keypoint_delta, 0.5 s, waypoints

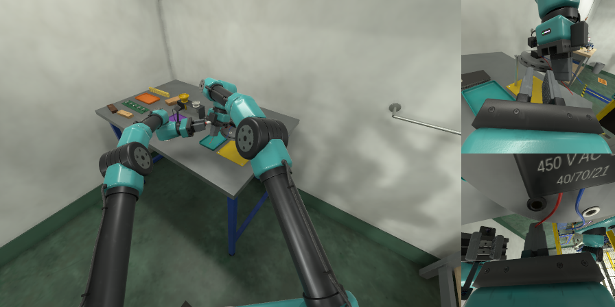R -76 499 694, -28 90 -34, 77 0 -64, 0. L -135 490 753, 99 -16 6, 6 -1 -100, 20. Camera 1508, 0 67 74, 100 0 0

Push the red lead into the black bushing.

R502463498513509520514510520
